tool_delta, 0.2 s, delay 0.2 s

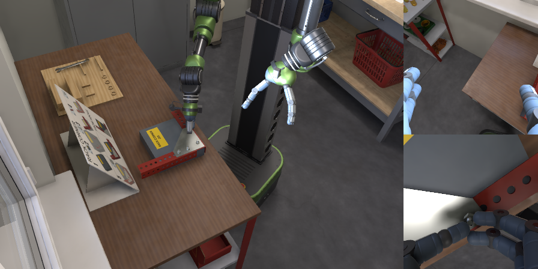R 2 1162 1075, 1 100 0, 3 0 100, 0, tips 0 -10 129, 12 12 131, -12 2 128. L 234 795 815, -27 77 -59, -85 11 52, 126, tips 0 75 145, 12 -74 147, -12 -74 147. Base. Camera 1229, 3 74 67, 100 -4 0

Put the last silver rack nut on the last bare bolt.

R501500502501500503516t500493501i500505500m500512502 L500501500500500500500 B500500500
